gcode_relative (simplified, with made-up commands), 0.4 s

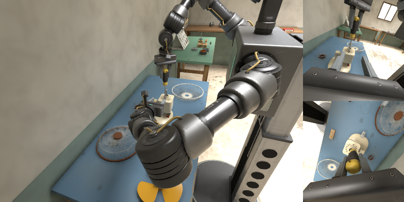R 458 -34 331, 0 0 -100, 77 63 0, 33. L 440 139 271, 0 -98 -18, -100 0 0, 50. Base. Camera 206 800 728, 32 -78 -55, -93 -36 -3

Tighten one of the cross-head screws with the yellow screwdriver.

T1 G91 G1 X-0.6 Y0.7 Z-3.8 A-0.5 B0.2 C-33.9 S19.8
